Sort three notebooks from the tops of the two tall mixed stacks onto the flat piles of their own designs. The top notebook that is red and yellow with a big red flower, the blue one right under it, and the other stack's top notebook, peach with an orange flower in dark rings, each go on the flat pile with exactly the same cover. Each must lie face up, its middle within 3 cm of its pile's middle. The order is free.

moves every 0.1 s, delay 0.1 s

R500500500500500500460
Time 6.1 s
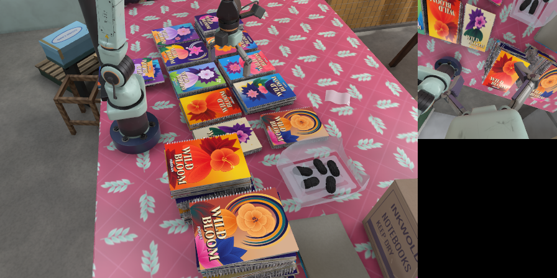C549 R513616408503600500577498437092e447565431

R499501499499497502460
R499503497498493504460
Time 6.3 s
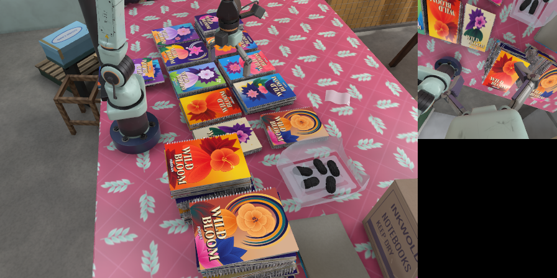C549 R513616408503600500578498437092e447565431

R498505494496488508460
R498506493495484510466
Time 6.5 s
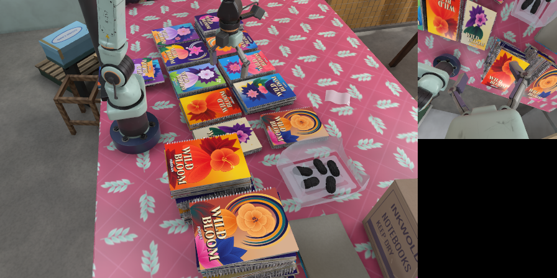C549 R512617408500600499581499441071e448565431

R497507493495482511500
R497507493495481511500
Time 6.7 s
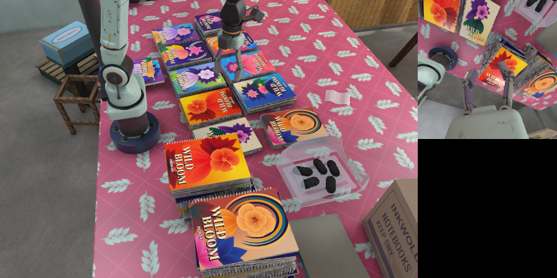C549 R512618406493600495587504452046e452566433

R496507492495481512500
R496507492494480512500
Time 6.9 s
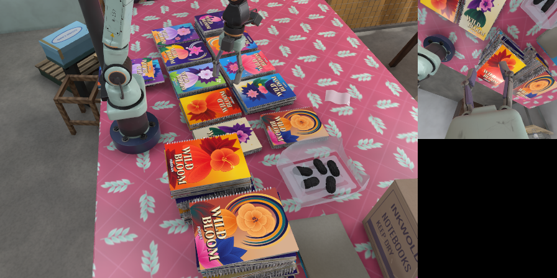C549 R511619405488599492591508459046e454567434

R497507492494480512500
R497508492495481512500
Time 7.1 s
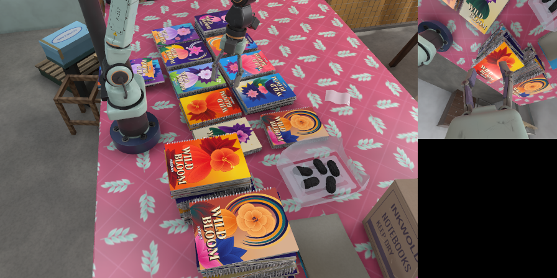C549 R510621403482597486595513470046e458568438

R497508492495481512500
R496508492495481512500
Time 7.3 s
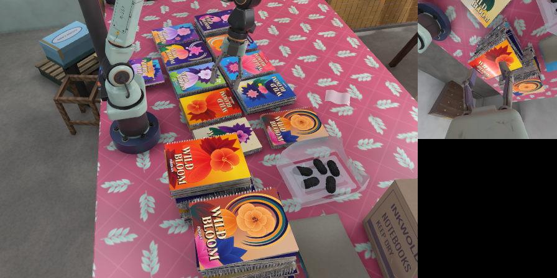C549 R510622402477595481596519481046e461569442

R496508492495481512500
R496508492495481513500
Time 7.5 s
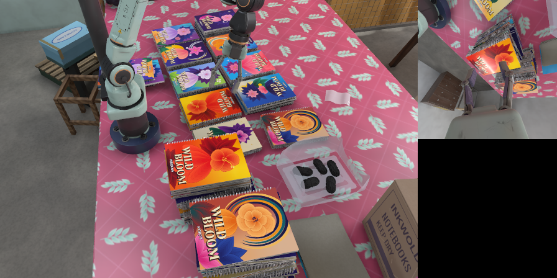C549 R509623401473593475596526492046e464571445

R497508492495481513500
R497508492495481512500
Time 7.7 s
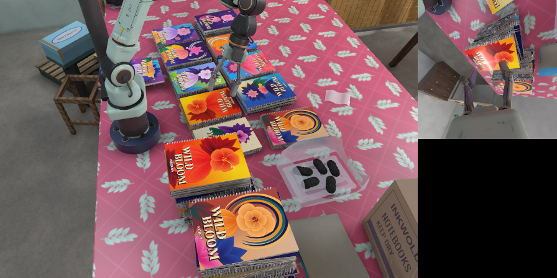C549 R509625399468589467593535505046e468574451

R497508492496481512500
R496508492496481512500
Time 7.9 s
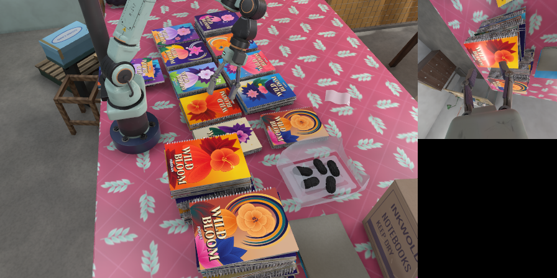C549 R508627397466585461590542514046e469576455

R496509492496481512500
R497509492496481512500
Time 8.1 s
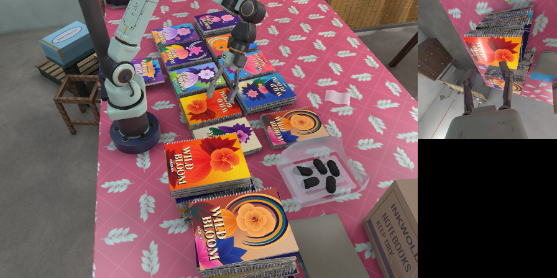C549 R507628396465583456585547521046e470577457

R497509492496481512500
R497509492496481513500
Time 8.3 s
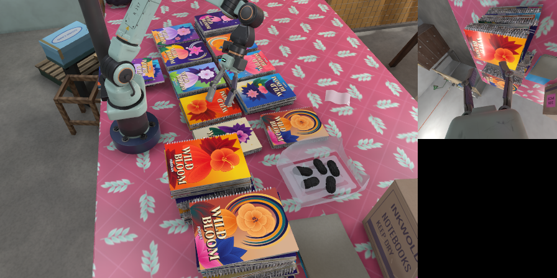C549 R507630395464579450579554530046e471579460

R496509493496481513500e506516522
R496509492496481513500e505516522
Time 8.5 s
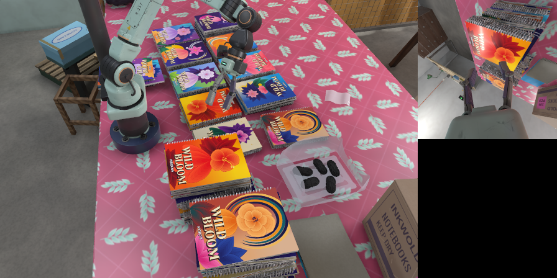C549 R506632393465574442568563539046e473583465

R496509493497481512500e504516520
R497510492497481512500e503514518
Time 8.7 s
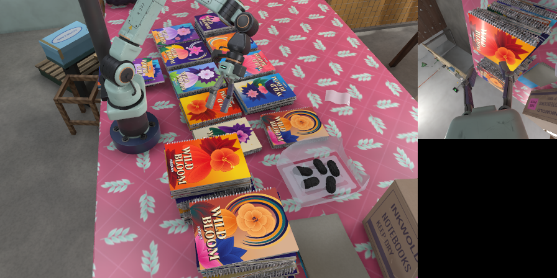C549 R506633392466571438560567543046e473584467

R497510492497481512500
R497511493497481513500
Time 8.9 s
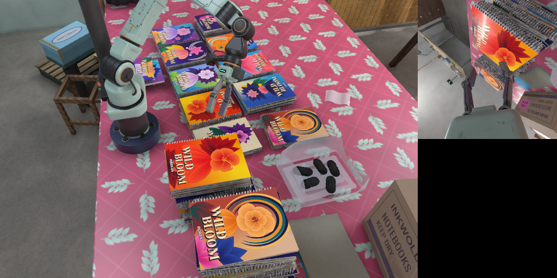C549 R505635391468567433550572548046e474587471

R496511493497481513500
R496512493497481512500
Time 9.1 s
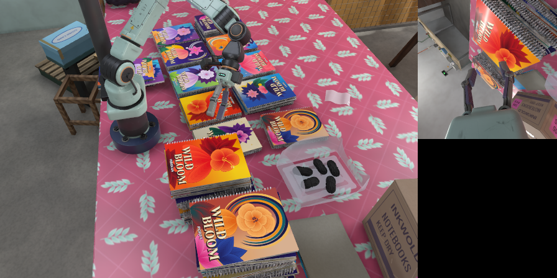C549 R504636389471563428538576552046e474589474

R496512492497481512500
R496513493497481512500
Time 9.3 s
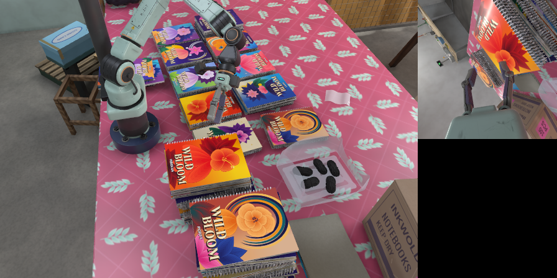C549 R504639388475560424526580554046e474591476

R496515493497481513500
R496518493498481513500
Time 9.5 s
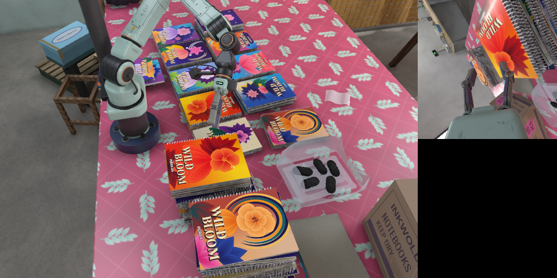C549 R503641387480557420513582555046e474593478

R497520494498484511500
R498520495499488508500
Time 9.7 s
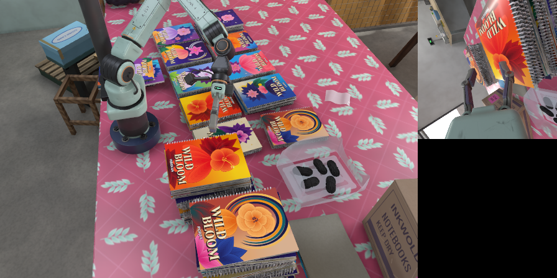C549 R502644385485554417500584555046e474595480

R499516497499492505500
hold
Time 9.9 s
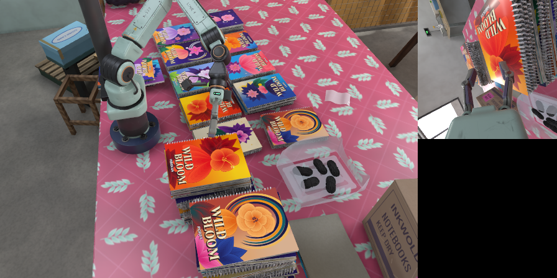C549 R502648384488553416493584554046e475597481

hold
hold
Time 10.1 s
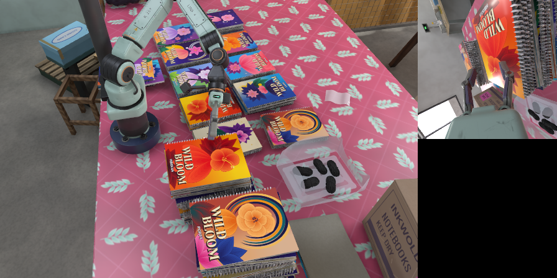C549 R502649384490552415490584553046e476598482

R500502500
R501511499
R504520500501501500500
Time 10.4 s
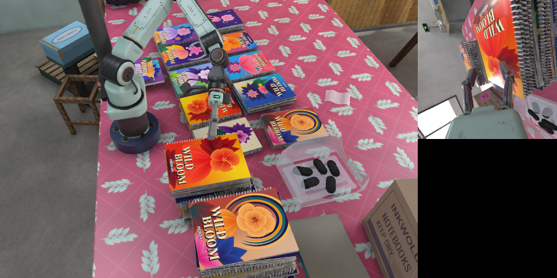C549 R502649384490552415490584553046e476599482

R509518511
R514510524
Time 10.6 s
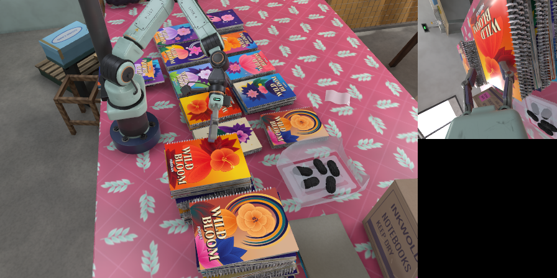C549 R503653384489553416491584554045e478601481

R517504536e486507517
R517500538e484505517
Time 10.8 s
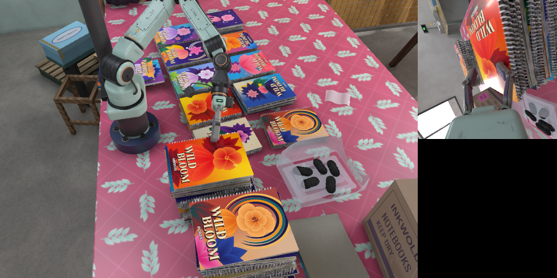C549 R504654387489553416491584554044e477601482

R512492532e483499513
R505485525
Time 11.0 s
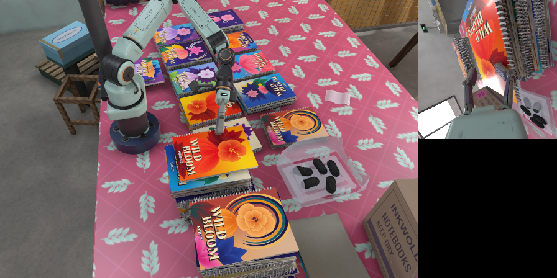C549 R508655394489553416491584554043e474602486

R498487527
R494498532
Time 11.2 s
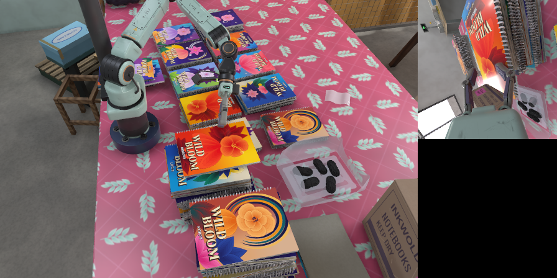C549 R509652399489553416490584554044e471601487

R493515527
R495527514
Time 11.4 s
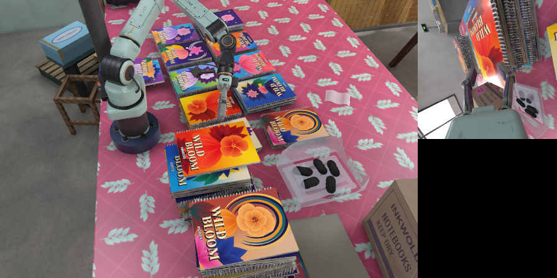C549 R508652406489553416491584554045e465600490

R499527494
R502521481
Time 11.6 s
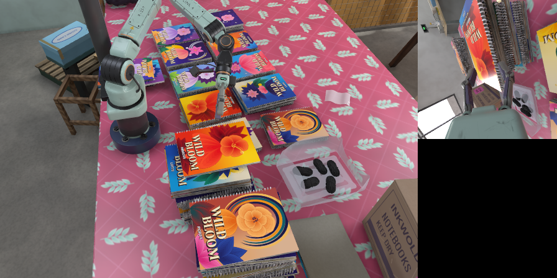C549 R507655408489553416491584554046e465601491

R502511482
R501505490
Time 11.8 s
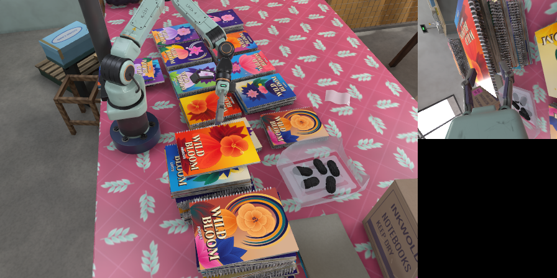C549 R507660405489553416491584554046e469603490

hold
hold
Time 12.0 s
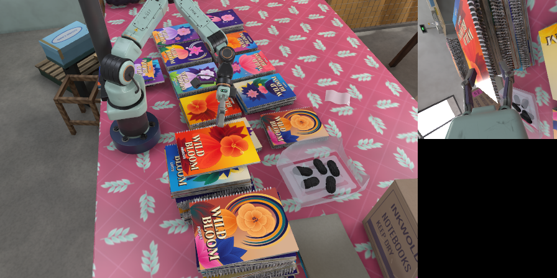C549 R507661403489553416491584554046e471604489

hold
R502500499499497500490
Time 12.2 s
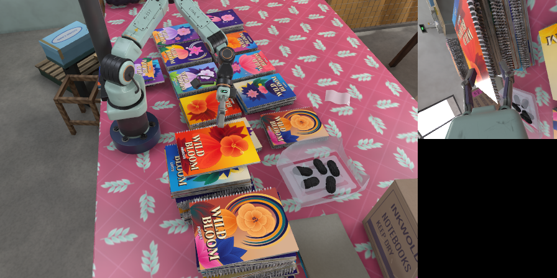C549 R507661403489553416491584554046e471604489

R504501498499495500460
R504501498499496500460
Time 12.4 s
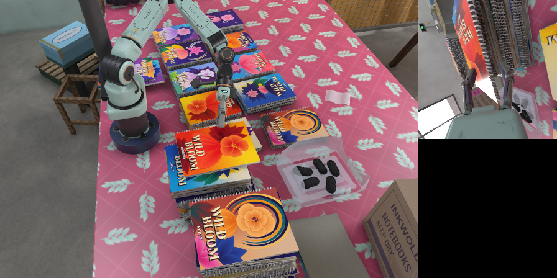C549 R508661402490553416490584553046e471604489

R502500499500498500460
R500500500500499500468
